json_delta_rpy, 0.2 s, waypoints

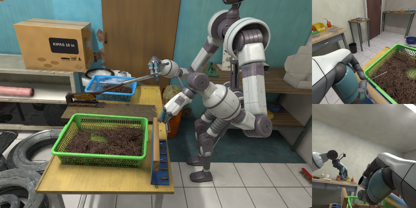R 529 124 286, -10 87 -48, 35 48 80, 25, tips 21 35 153, 30 80 154, 6 81 154. L 521 545 251, 35 -21 -91, -50 -87 1, 0, tips 24 -44 133, 28 -68 135, 9 -54 81. Base. Camera 634 1310 816, -8 -85 -53, -100 5 8

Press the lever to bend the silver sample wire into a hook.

{"right": {"position": {"x": 3.0, "y": 0.7, "z": 9.0}, "rotation": {"roll": -0.2, "pitch": 0.7, "yaw": 0.0}, "grip": 0.09, "thumb": {"thumb_x": 0.9, "thumb_y": 5.9, "thumb_z": -0.9}, "middle": {"middle_x": 0.0, "middle_y": 0.2, "middle_z": 0.1}}, "left": {"position": {"x": 43.4, "y": -38.9, "z": -1.1}, "rotation": {"roll": 2.8, "pitch": -0.5, "yaw": -6.5}, "thumb": {"thumb_x": 0.6, "thumb_y": -1.9, "thumb_z": -0.9}, "index": {"index_x": 0.5, "index_y": 2.2, "index_z": -1.4}, "middle": {"middle_x": 0.0, "middle_y": 0.0, "middle_z": -0.1}}, "base": {"forward": -0.3, "left": 0.6, "turn_left": 0.0}}
